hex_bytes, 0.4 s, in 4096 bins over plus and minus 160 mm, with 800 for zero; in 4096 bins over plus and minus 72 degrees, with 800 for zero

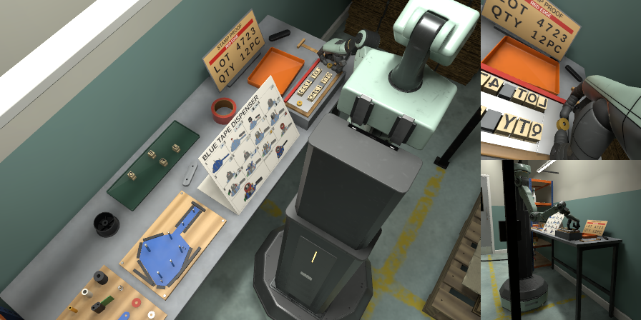R 339 1360 1220, 0 100 0, -62 0 78, 11, tips 18 34 128, 25 74 130, 8 54 76, -13 51 68. Base. Camera 2296, -2 87 50, 100 2 0

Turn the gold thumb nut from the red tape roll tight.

800800800800800800DC48197FD7FD7F982180780080084F8007F184F800800800
